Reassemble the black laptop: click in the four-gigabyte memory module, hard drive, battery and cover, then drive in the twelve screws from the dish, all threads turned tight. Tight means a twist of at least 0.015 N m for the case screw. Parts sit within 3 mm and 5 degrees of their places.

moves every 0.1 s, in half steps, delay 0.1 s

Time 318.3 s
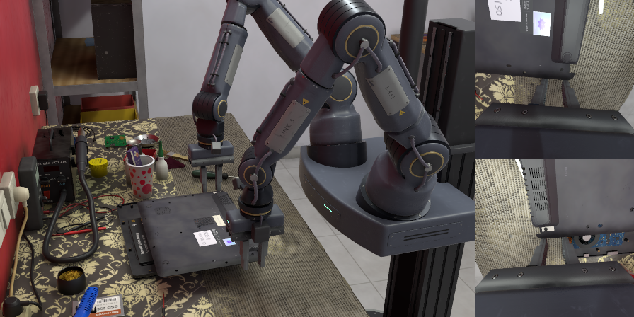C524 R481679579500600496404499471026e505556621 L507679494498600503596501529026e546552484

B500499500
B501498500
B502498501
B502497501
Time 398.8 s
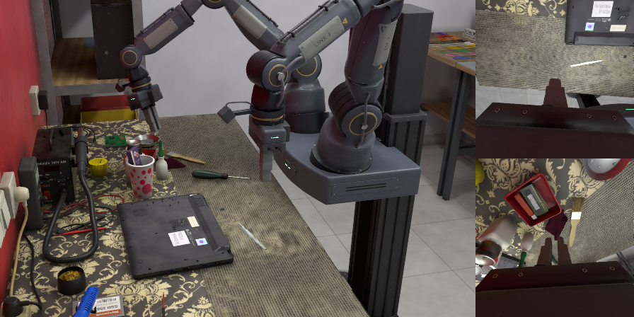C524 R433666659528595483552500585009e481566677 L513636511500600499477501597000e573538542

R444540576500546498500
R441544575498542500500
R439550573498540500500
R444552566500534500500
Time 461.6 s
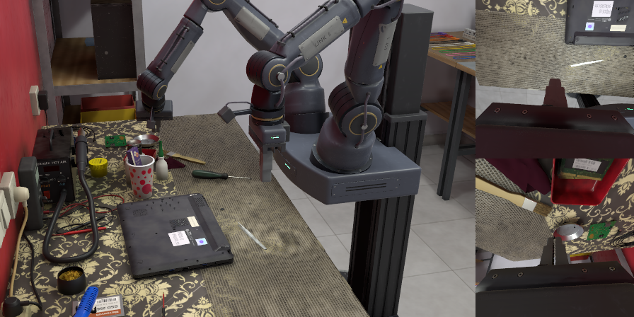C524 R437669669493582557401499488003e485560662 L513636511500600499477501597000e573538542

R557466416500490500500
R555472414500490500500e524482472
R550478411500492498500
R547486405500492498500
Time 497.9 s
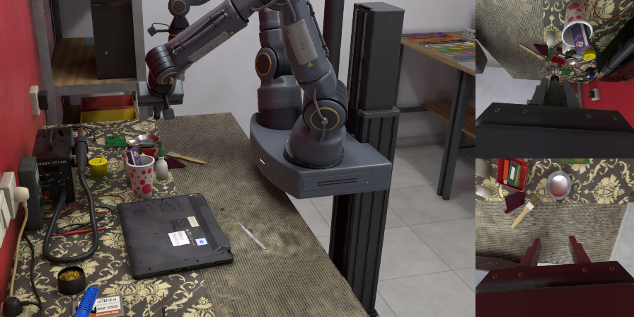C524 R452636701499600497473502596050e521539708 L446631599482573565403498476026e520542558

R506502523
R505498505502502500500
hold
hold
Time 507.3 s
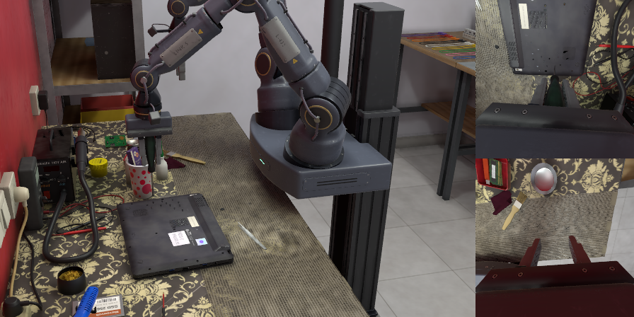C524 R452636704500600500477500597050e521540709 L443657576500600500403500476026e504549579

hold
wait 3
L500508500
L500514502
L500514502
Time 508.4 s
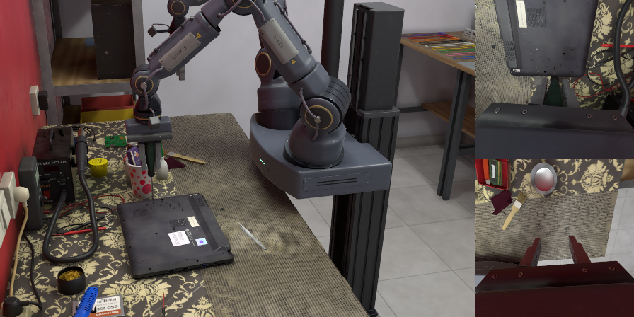C524 R452636704500600500477500597050e521540709 L443661576500600500403500476026e502550579

hold
L502502500
L504504499
L504504497
L502502498
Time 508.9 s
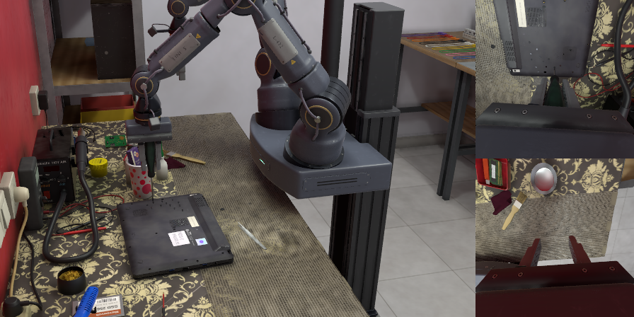C524 R452636704500600500477500597050e521540709 L443661576500600500403500476026e502550579

hold
hold
L502488500
L500476498
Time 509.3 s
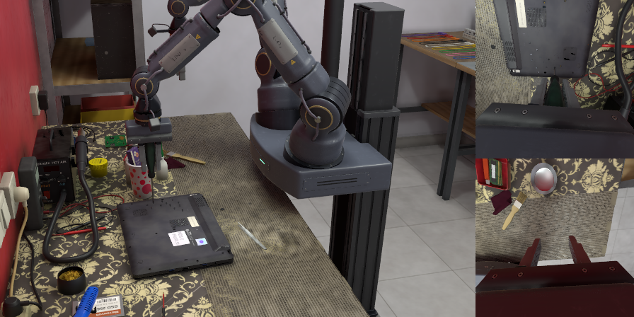C524 R452637704500600500477500597050e521540709 L443661576500600500403500476026e502550579

L488476490
L477486484
L482494487
hold
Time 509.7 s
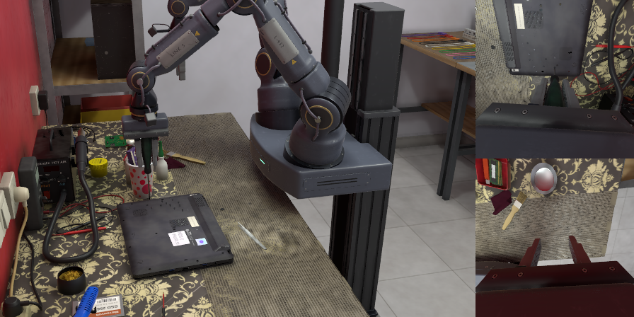C524 R452636704500600500477500597050e521540709 L440658574500600500403500476026e501551578

hold
hold
hold
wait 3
L502508500
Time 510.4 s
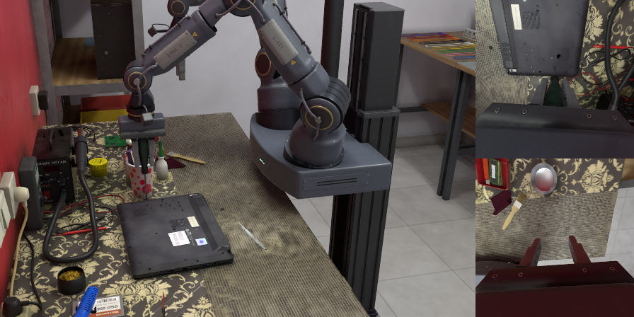C524 R452636704500600500477500597050e521540709 L439658574500600500403500476026e501551578

L502516500
L502516498
L502510498
hold
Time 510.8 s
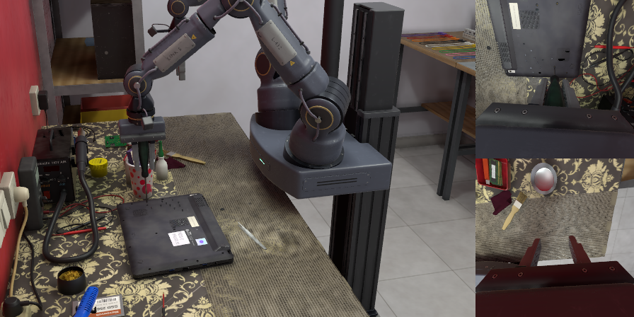C524 R452637704500600500477500597050e521540709 L439660574500600500403500476026e500552578

L502502500
hold
L502500500
hold
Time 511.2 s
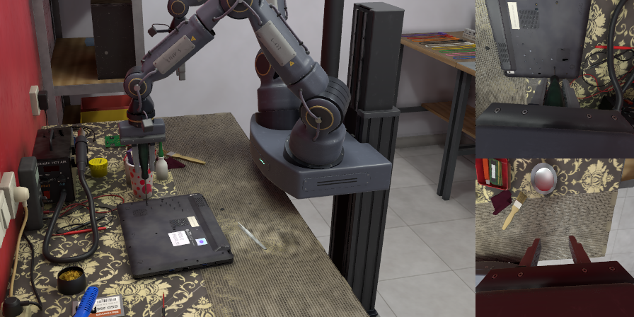C524 R452636704500600500477500597050e521540709 L439661574500600500403500476026e499552578

hold
L504500499
hold
L504500499
L502502500
L502504498
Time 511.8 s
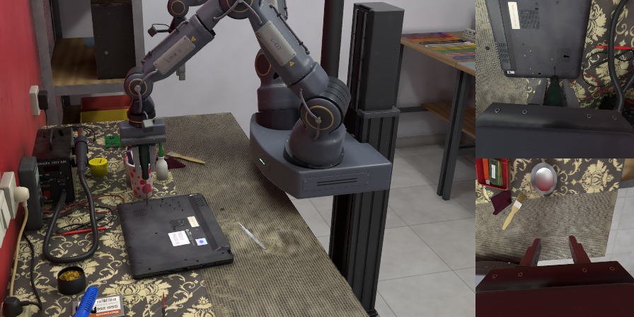C524 R452636704500600500477500597050e521540709 L439662574500600500403500476026e499552578

hold
hold
L502502500
hold
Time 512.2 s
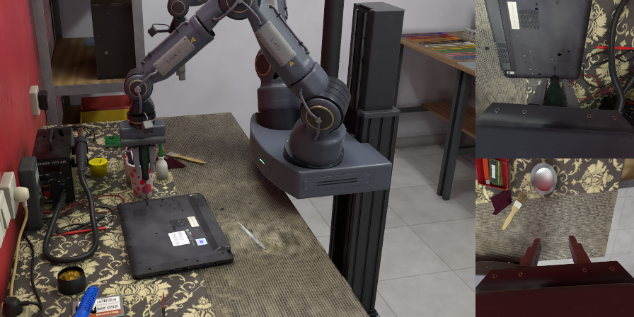C524 R452636704500600500477500597050e521540709 L439662574500600500403500476026e499553578

hold
hold
L502498500
L502496500
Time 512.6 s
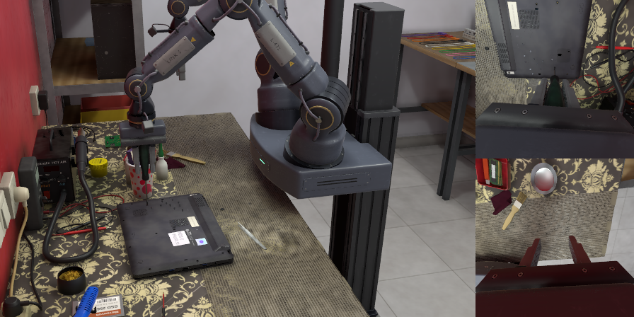C524 R452637704500600500477500597050e521540709 L439662574500600500403500476026e499553578

hold
hold
L502500500
L502502500
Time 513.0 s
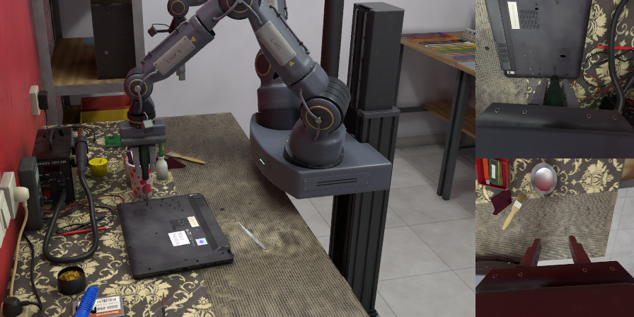C524 R452636704500600500477500597050e521540709 L439662574500600500403500476026e499552578

L502502498
hold
hold
hold
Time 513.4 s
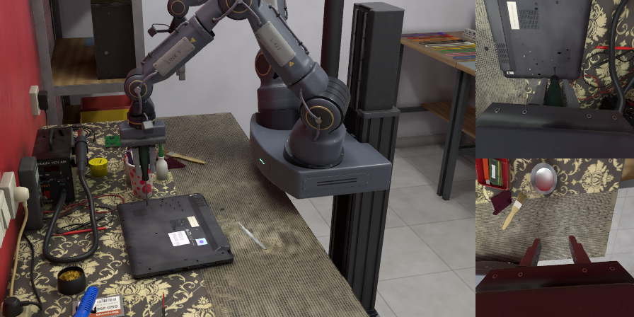C524 R452636704500600500477500597050e521540709 L439663574500600500403500476026e499553578

L502500500
L502502500
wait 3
L502480500
L502464500
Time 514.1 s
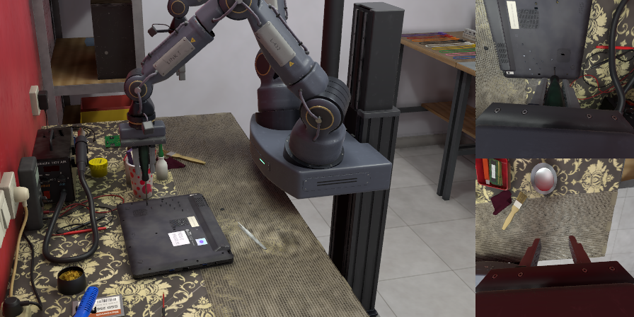C524 R452637704500600500477500597050e521540709 L439661574500600500403500476026e499552578

L502470500
L502488498
hold
hold
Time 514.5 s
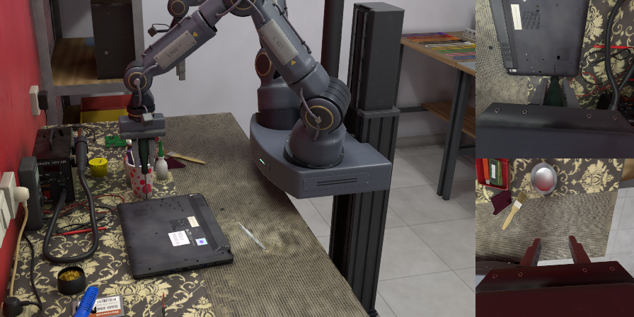C524 R452636704500600500477500597050e521540709 L439658574500600500403500476026e501551578

L517496479
L528496463
L522496472
L508498489
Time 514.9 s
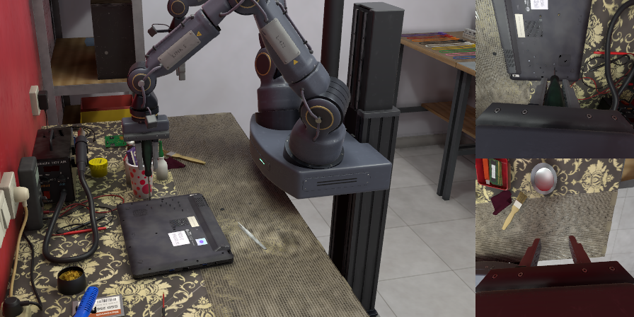C524 R452636704500600500477500597050e521540709 L443657569500600500403500476026e503549576

hold
L502498500
hold
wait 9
L502506500
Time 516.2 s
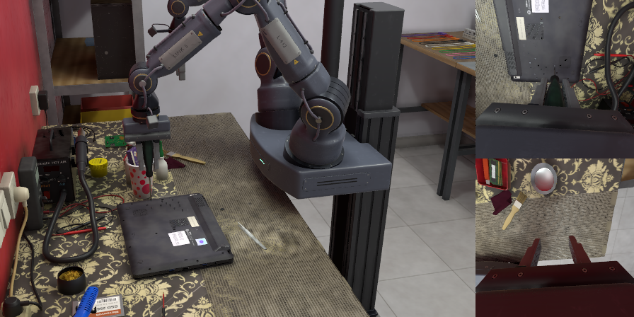C524 R452636704500600500477500597050e521540709 L443657569500600500403500476026e504549575

L502514500
L502516500
L502512500
L502506500
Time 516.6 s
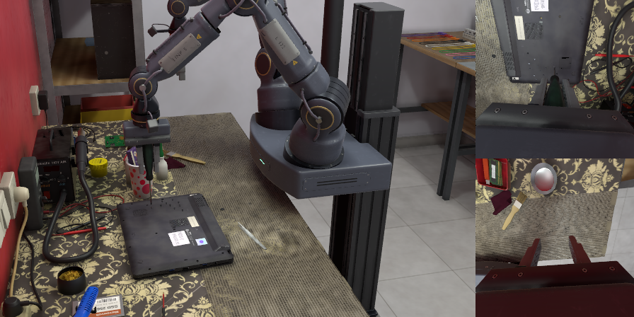C524 R452636704500600500477500597050e521540709 L443660569500600500403500476026e502550575

L502502500
hold
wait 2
L502500500
L502502500
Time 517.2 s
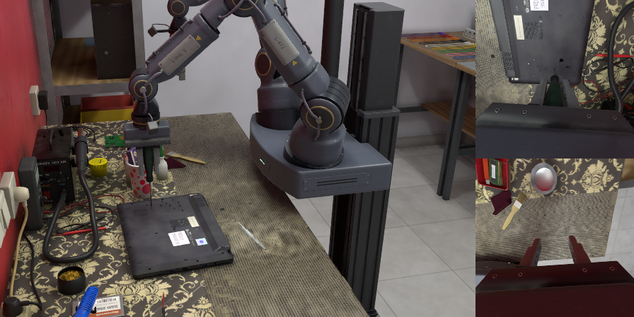C524 R452636704500600500477500597050e521540709 L443661569500600500403500476026e502551575

L502504500
hold
hold
hold
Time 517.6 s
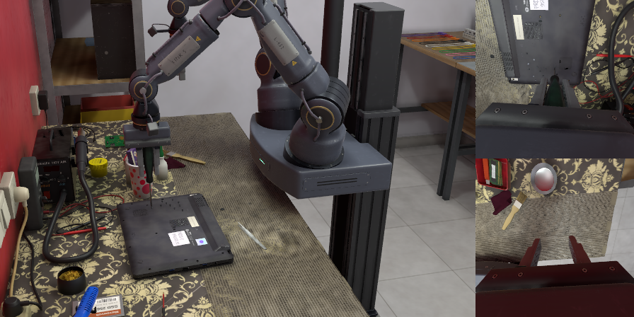C524 R452636704500600500477500597050e521540709 L443662569500600500403500476026e501551576

L502488500
L498476500
L472478513
L443488526
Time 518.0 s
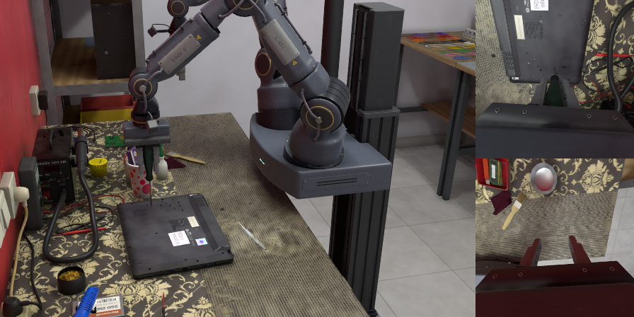C524 R452636704500600500477500597050e521540709 L442659570500600500403500476026e501551576

L436496531
L446496527
L470496515
hold
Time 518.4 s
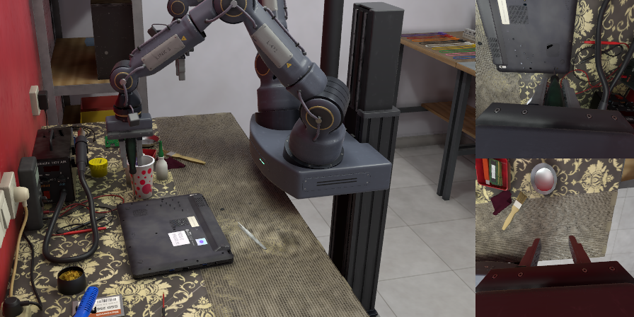C524 R452637704500600500477500597050e521540709 L430658575500600500403500476026e495556580

hold
hold
hold
hold
hold
